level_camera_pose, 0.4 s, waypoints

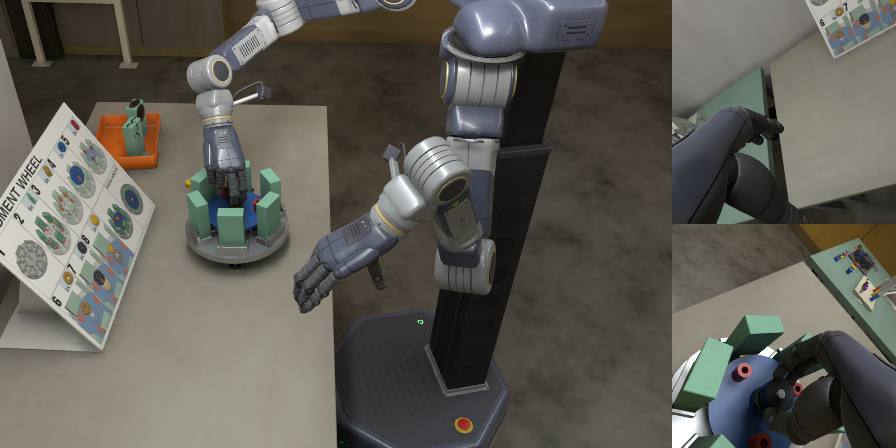R -175 852 1107, 0 100 -1, 31 -1 -95, 30, tips 16 24 124, 24 68 126, 6 69 126, -10 43 56, -22 42 51. L 33 713 704, 0 100 0, 98 0 22, 96, tips 15 12 123, 21 -106 124, 4 -106 125, -13 -107 122, -28 -104 102. Base. Camera 987, 2 64 77, 100 -4 0
R456713527500600499531499405030t500500500i500500500m500500500r500500500l500500500 L508678426500600500598500522096t500500500i500500500m500500500r500500500l500500500 B500500500

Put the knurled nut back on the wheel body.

R456714527500600500529500404015t502521494i498489497m500489496l501499501
